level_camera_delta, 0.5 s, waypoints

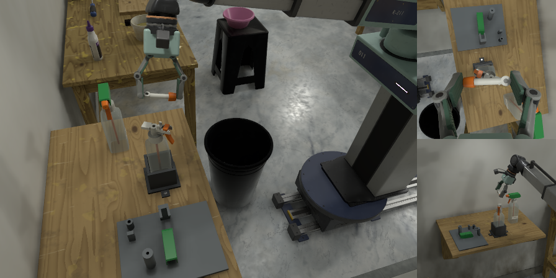R -102 422 544, -6 89 -45, -98 -15 -16, 72. Camera 1543, 1 72 69, 100 -1 0

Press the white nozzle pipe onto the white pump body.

R500548501482541481490
